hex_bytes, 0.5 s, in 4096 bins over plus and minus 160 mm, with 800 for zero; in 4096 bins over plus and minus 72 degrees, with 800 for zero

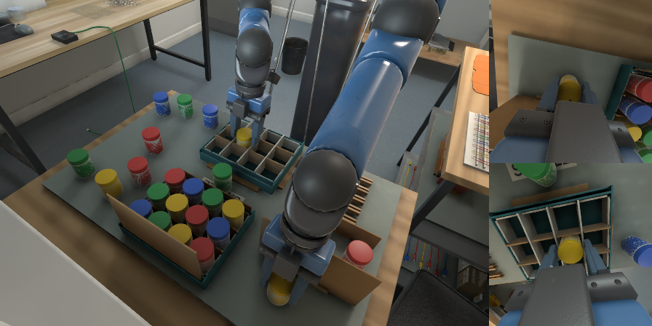R 19 475 547, -4 100 -7, -85 0 53, 51. L 77 475 171, -13 97 -22, -85 0 53, 44. Base. Camera 546, 3 73 69, 100 -4 0

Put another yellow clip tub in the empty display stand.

80F8B05D88008008006728BA81C4EB800800800940800800800
